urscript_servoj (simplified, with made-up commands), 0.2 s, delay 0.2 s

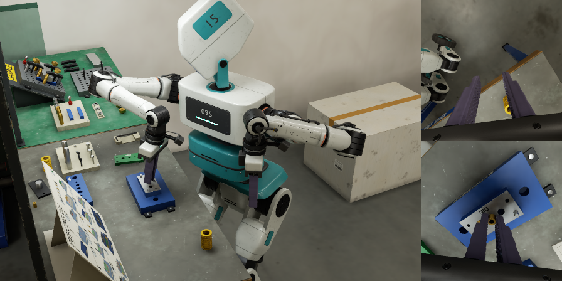R joints 110 20 -96 110 -76 96 -18, 373 -78 922, 6 -20 -98, 96 28 0, 14. L joints 139 72 -111 114 114 -108 -14, 350 350 1018, 1 0 -100, 84 55 1, 39. Torso joints 272. Base. Camera 1433 1108 1994, -66 -56 -51, -64 77 -2
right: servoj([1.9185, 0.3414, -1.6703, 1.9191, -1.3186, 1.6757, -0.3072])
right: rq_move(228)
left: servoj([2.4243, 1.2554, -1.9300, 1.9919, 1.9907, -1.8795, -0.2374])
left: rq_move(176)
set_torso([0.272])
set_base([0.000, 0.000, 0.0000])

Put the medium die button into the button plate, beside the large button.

right: servoj([1.9088, 0.3408, -1.6783, 1.9245, -1.3303, 1.6668, -0.3023])
right: rq_move(254)
set_base([0.000, 0.000, -0.0003])
